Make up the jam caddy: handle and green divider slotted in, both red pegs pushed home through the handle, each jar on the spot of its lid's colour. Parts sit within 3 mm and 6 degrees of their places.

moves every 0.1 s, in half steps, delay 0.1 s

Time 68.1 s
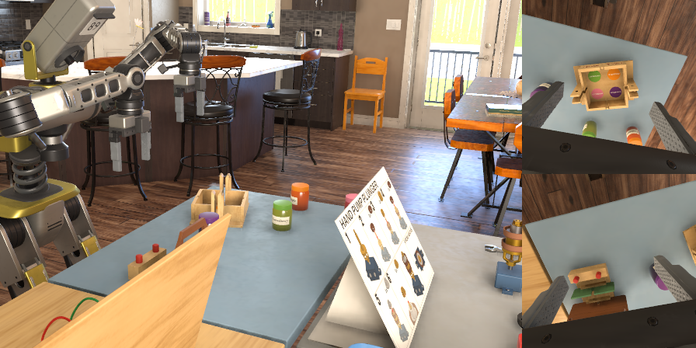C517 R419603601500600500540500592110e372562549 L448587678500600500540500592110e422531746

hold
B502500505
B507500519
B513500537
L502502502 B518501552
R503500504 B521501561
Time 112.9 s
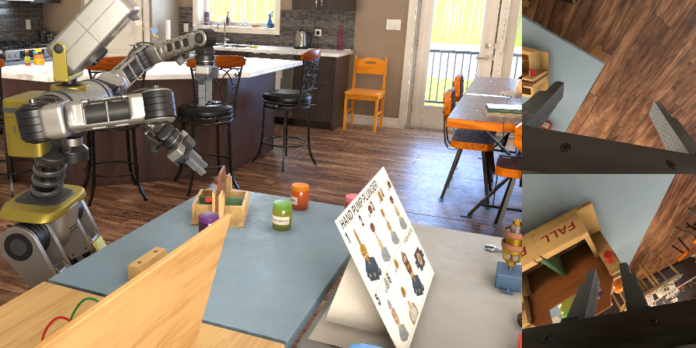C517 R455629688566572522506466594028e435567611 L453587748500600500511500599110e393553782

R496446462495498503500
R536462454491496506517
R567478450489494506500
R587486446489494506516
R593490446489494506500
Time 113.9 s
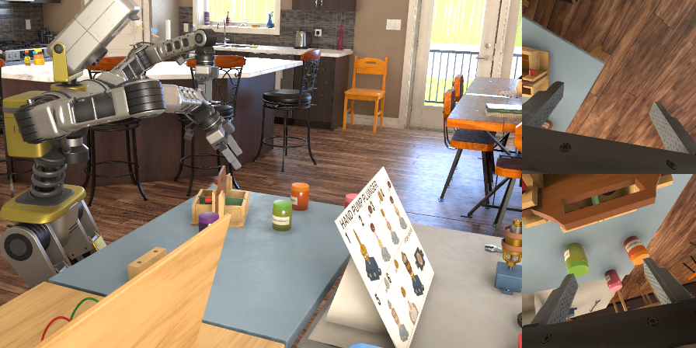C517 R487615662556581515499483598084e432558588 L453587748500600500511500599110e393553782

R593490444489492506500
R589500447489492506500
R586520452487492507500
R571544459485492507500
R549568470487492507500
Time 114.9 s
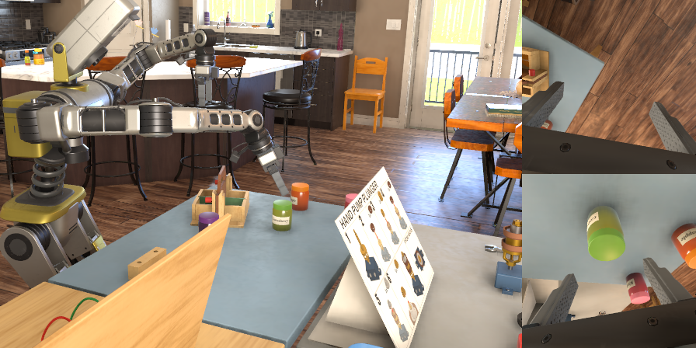C517 R517631645545589505490500599084e435573598 L453587748500600500511500599110e393553782

hold
hold
R500514502
R500530502500500500489
R499544504
R500548502
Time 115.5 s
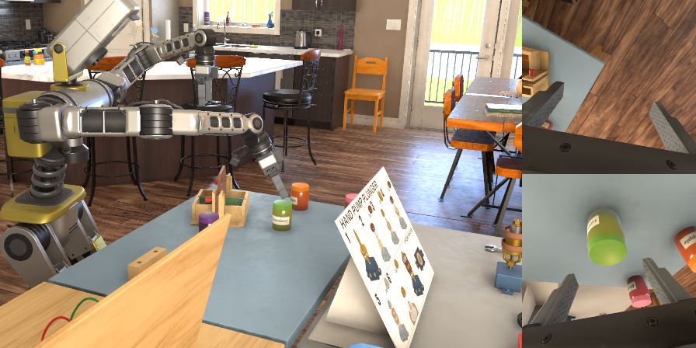C517 R517634645545589504490500599073e436575599 L453587748500600500511500599110e393553782

R500544500
R500532500
R500516500
hold
hold
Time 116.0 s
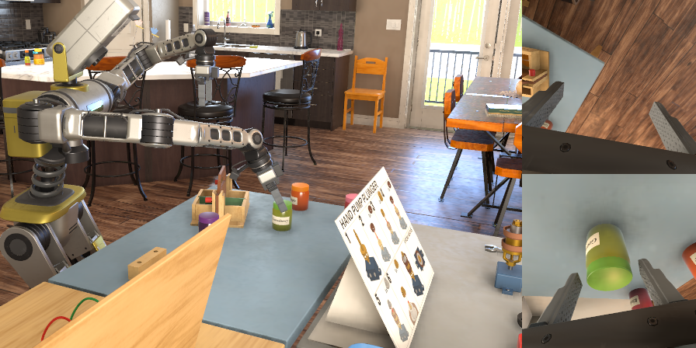C517 R517644645545589504490500599073e436580600 L453587748500600500511500599110e393553782

R500500502500498500491
hold
hold
hold
R500500500500500500475
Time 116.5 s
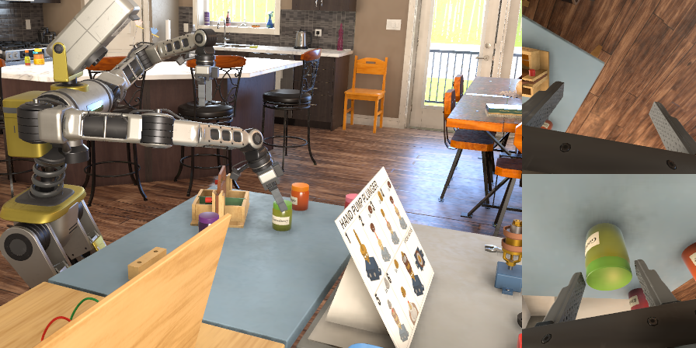C517 R517644645545589505489500599064e436580600 L453587748500600500511500599110e393553782

hold
hold
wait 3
R498484500
R496466501
R492436502
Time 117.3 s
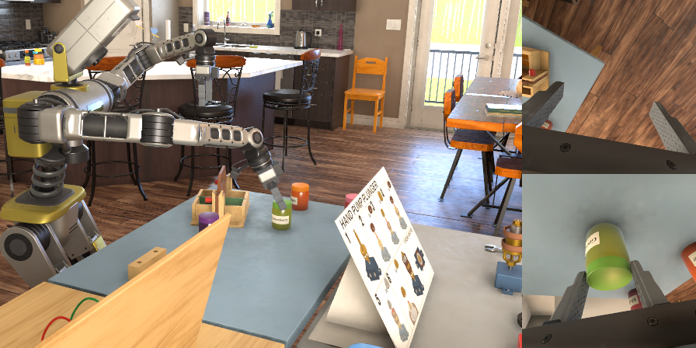C517 R517642645545589505489500599054e436579600 L453587748500600500511500599110e393553782

R480416504500502500500
R462408512502504500500
R444416517502504500500
R431426520500504500500
R421434524500504500500e485436477
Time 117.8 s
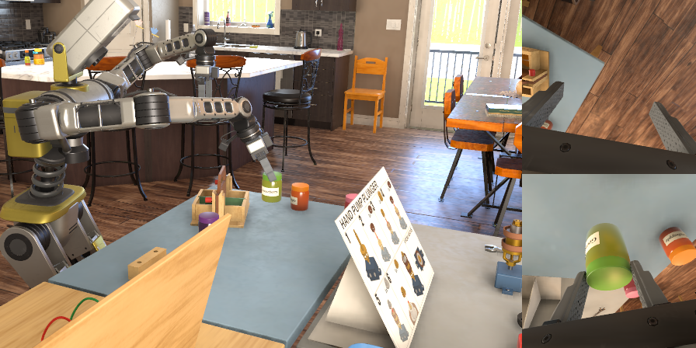C517 R507621648546589504491500600054e434566593 L453587748500600500511500599110e393553782

R415438525500504500500e484440481
R415440525500506500500
R415442525
R415440525500504502500
R415440525500506502500
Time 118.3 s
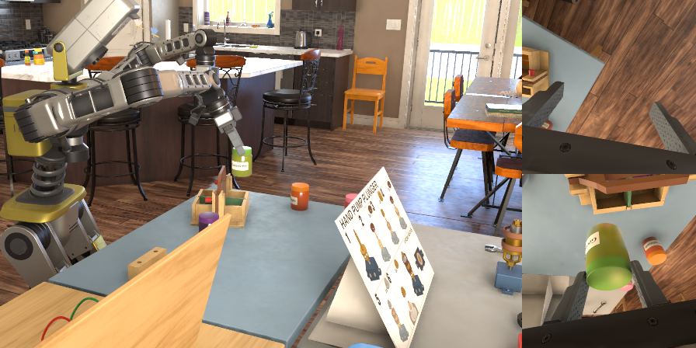C517 R485604655546589502495500600054e430551588 L453587748500600500511500599110e393553783

R417442525500506500500
R419454525500506500500
R423472522500506500500
R438506519500506500500
R456542515500506500500
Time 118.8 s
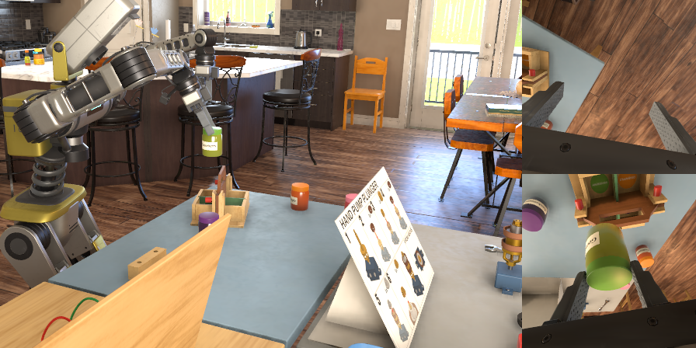C517 R464593661546589500501500600054e425541590 L453587748500600500511500599110e393553782

R477574507
R490594502500504502500
R496598501500504502500e520536516
R498590500500504500500
R500566500
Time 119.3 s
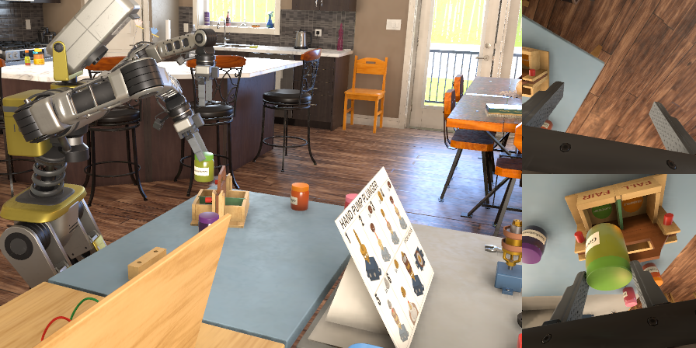C517 R459615662545589498505500600054e429547593 L453587748500600500511500599110e393553782

R498544500500502500500
R498520500
hold
hold
R508508498
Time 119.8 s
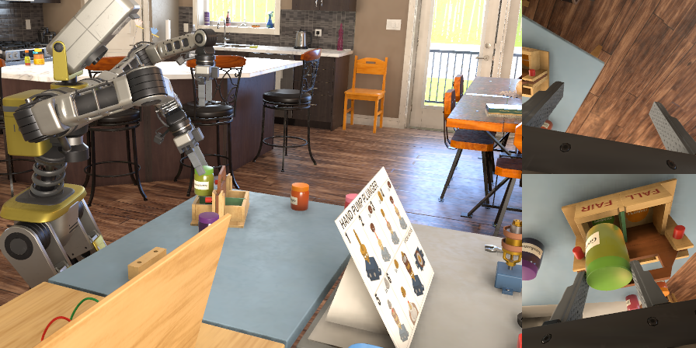C517 R459624662546589497506500600054e431552595 L453587748500600500511500599110e393553783

R516518497500502500500
R514526499
R508530500
R504540499
R502546500
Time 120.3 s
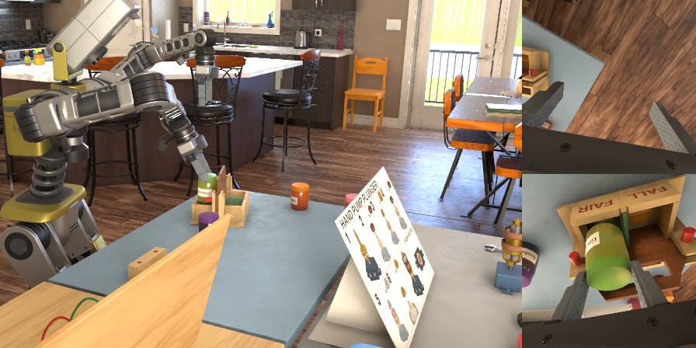C517 R462630662545589497507500600054e432555596 L453587748500600500511500599110e393553783

R500546500
R498540500
R498530500
R500518500
R500508500
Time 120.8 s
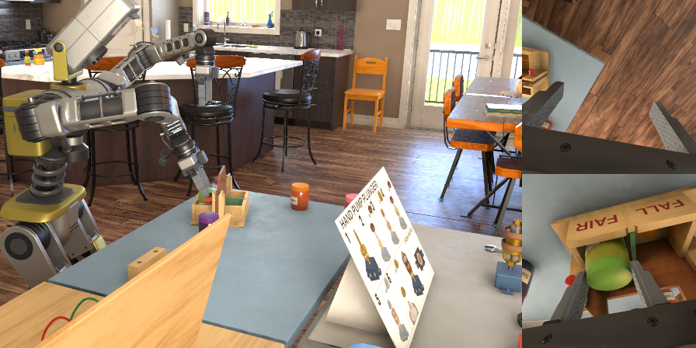C517 R462641662545589497507500600054e434562598 L453587748500600500511500599110e393553783

hold
hold
R500502500500500500510
R500502500500500500505
hold
hold
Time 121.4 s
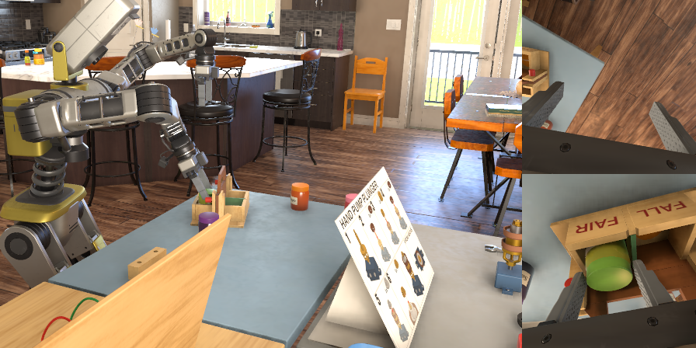C517 R462642662546589497507500600059e434562598 L453587748500600500511500599110e393553783

R500492500
R500478500
R497458495
R495440487500500502500
R489438467501500506500
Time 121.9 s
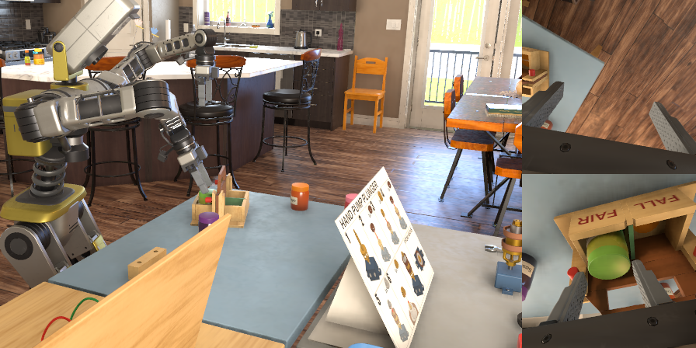C517 R461635661545589497507500600059e434560597 L453587748500600500511500599110e393553783

R483452444500500510500
R476468421500500512500
R471480408501502514500
R468484402501502516500e456486403
R467486400501500516500
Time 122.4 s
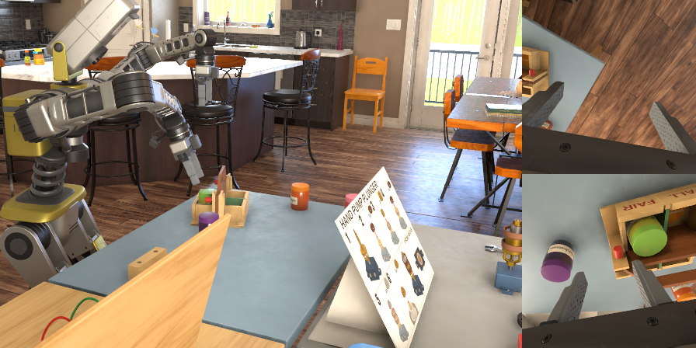C517 R456625642536593498508500600059e427553578 L453587748500600500511500599110e393553783

R467486400499500516500
R467486400499500516500
R467484400501500514500
R467484400501500514500
R467484400499500516500
